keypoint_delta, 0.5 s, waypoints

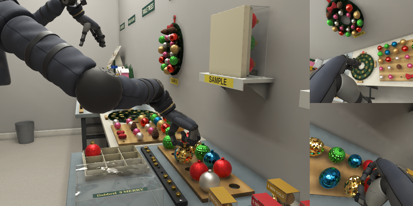R 98 303 841, 0 100 0, 100 0 -8, 2, tips 17 33 106, 18 58 108, 6 43 70, -10 41 62, -21 40 56. L -291 -50 1285, 0 100 0, -73 0 -69, 96, tips 15 12 123, 21 -106 124, 4 -106 125, -13 -107 122, -28 -104 102. Base. Camera 377, 0 18 98, 100 0 0

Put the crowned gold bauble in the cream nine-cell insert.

R380490518509499497500499498t501502499i501497499m500500499r500500499l500501499 L499500500 B500500500
